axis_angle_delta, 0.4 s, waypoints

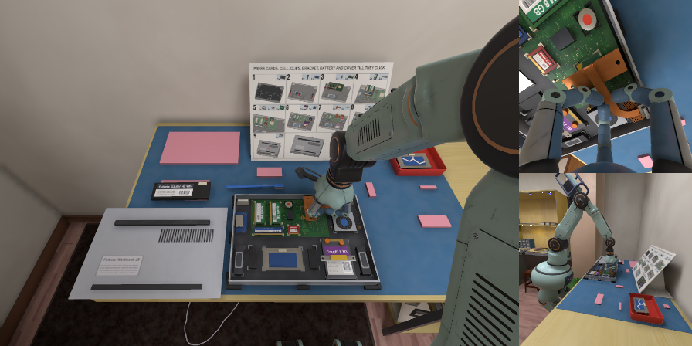R 397 33 37, 3 2 -100, 51 -86 -1, 9, tips 0 -11 130, 15 9 132, -8 2 129. Base. Head 0 52. Camera 49 210 648, 62 0 -79, 0 -100 0

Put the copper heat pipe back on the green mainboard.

position: -0.3 0.0 -0.4; rotation: 0.43 0.86 -0.27 0.5; gripper: 0.0; thumb: 0.0 0.1 -0.1; index: -0.7 -0.5 -0.4; middle: 0.3 0.1 0.0
base: 0.0 0.0 0.0
